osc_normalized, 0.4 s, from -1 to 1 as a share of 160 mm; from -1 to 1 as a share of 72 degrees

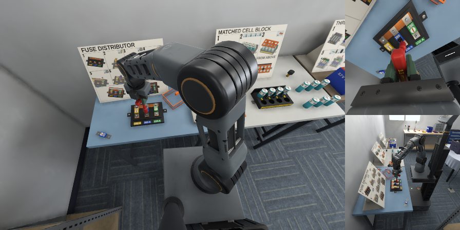R 386 281 156, -1 0 -100, -39 -92 0, 20. Base. Head -4 60. Camera 7 162 649, 50 -3 -87, -7 -100 0

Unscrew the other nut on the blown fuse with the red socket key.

[-0.055, -0.007, -0.021, -0.007, -0.005, -0.648, 0.97, 0.000, 0.000, 0.000, 0.000, 0.000]
